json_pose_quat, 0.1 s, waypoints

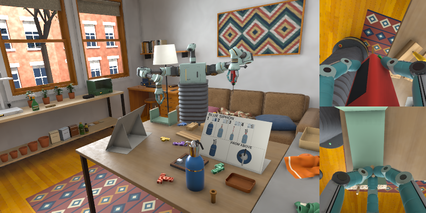R 389 -297 211, 0 1 -100, 57 -82 -1, 3, tips 0 -9 147, 9 5 147, -9 5 146. L 424 389 419, 0 1 -100, 94 34 0, 38, tips 0 24 144, 18 -21 144, -30 -3 144. Base. Camera 2322 215 705, -93 -25 -26, -24 97 -7
{"right": {"position": [0.389, -0.297, 0.211], "rotation": [0.003, -0.954, -0.300, 0.001], "gripper": 0.003, "thumb": [0.000, -0.009, 0.147], "index": [0.009, 0.005, 0.147], "middle": [-0.009, 0.005, 0.146]}, "left": {"position": [0.424, 0.389, 0.419], "rotation": [0.002, -0.575, -0.818, -0.002], "gripper": 0.038, "thumb": [0.000, 0.024, 0.144], "index": [0.018, -0.021, 0.144], "middle": [-0.030, -0.003, 0.144]}, "base": [0.000, 0.000, 0.000]}

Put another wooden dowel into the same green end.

{"right": {"position": [0.357, -0.377, 0.187], "rotation": [0.002, -0.954, -0.300, 0.000], "gripper": 0.000, "thumb": [0.000, -0.002, 0.144], "index": [-0.001, -0.001, 0.141], "middle": [0.000, 0.000, 0.141]}, "left": {"position": [0.424, 0.390, 0.420], "gripper": 0.023, "thumb": [0.000, -0.013, 0.119], "index": [-0.023, 0.009, 0.104], "middle": [0.021, 0.014, 0.104]}}
